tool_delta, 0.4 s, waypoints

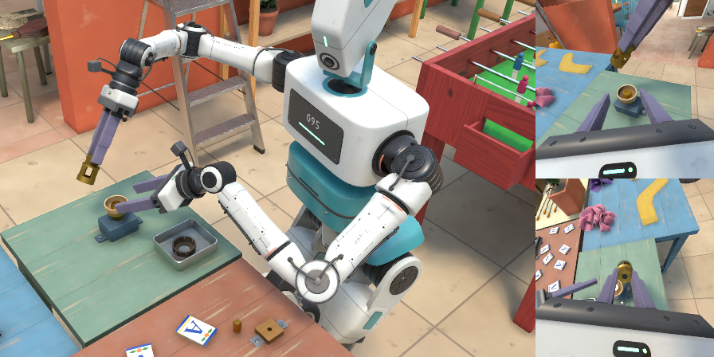R -355 859 1159, -34 78 -53, -50 33 80, 30. L -267 928 1098, -81 51 29, 34 0 94, 70. Base. Camera 1051, 4 61 79, 100 -6 0

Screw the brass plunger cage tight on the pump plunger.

R482463505479452502470 L463482440500493500500 B500500500
